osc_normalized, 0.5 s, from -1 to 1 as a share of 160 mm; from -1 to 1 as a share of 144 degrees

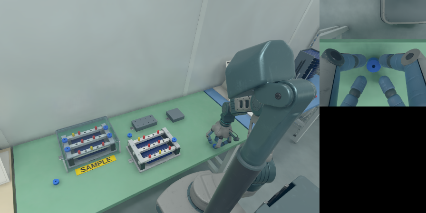R 284 -301 37, 0 0 -100, 72 69 0, 38, tips 0 -28 157, 28 0 157, 0 28 157, -28 0 158. Base. Camera -150 453 921, 62 -45 -64, -52 -85 10

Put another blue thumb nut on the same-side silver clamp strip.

[-0.007, 0.005, -0.104, 0.000, 0.000, 0.000, 0.56, 0.000, 0.019, 0.001, -0.021, 0.000, 0.005, 0.000, -0.015, 0.000, 0.015, 0.000, -0.001, 0.000, 0.000, 0.000]
